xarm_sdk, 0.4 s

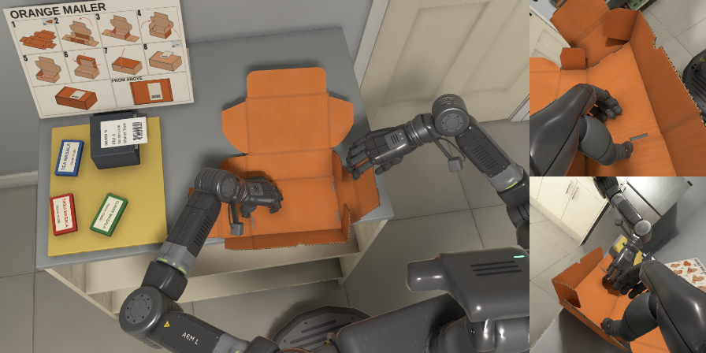R 409 -104 978, 0 26 -97, 4 97 26, 47, tips 15 16 124, 21 78 126, 4 78 125, -13 78 122, -28 81 109. L 445 140 820, 0 4 -100, 0 100 4, 47, tips 15 -16 124, 21 -78 125, 4 -78 125, -13 -79 122, -27 -81 109. Base. Camera 7 296 2048, 39 -15 -91, -30 -95 2
right.set_servo_cartesian([409.0, -103.7, 978.3, 165.0, -0.4, 177.9])
right.set_gripper_position(417)
right.move_thumb(14.8, 15.8, 124.2)
right.move_index(21.2, 77.8, 125.8)
right.move_middle(4.0, 78.0, 125.1)
right.move_ring(-12.6, 78.1, 122.0)
right.move_little(-28.0, 80.7, 109.5)
left.set_servo_cartesian([445.4, 140.4, 820.2, 178.0, -0.1, -180.0])
left.set_gripper_position(420)
left.move_thumb(14.7, -15.8, 124.0)
left.move_index(20.7, -78.0, 125.0)
left.move_middle(4.1, -78.2, 125.3)
left.move_ring(-12.6, -78.8, 121.5)
left.move_little(-27.4, -80.9, 109.4)
base.move(0.0, 0.0, 0.0)

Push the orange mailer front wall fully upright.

right.set_servo_cartesian([380.1, -55.9, 977.3, 171.1, -2.5, 159.4])
right.set_gripper_position(328)
right.move_thumb(15.3, 21.8, 123.7)
right.move_index(21.2, 73.5, 124.7)
right.move_middle(4.0, 77.0, 125.1)
right.move_ring(-12.6, 77.1, 122.0)
right.move_little(-28.0, 79.2, 109.5)
left.set_servo_cartesian([449.5, 137.1, 821.1, 177.9, -0.2, -182.5])
left.move_thumb(14.8, -15.5, 124.0)
left.move_index(20.6, -78.2, 125.0)
left.move_middle(4.1, -77.9, 125.4)
left.move_ring(-12.6, -79.0, 121.5)
left.move_little(-27.3, -81.1, 109.4)
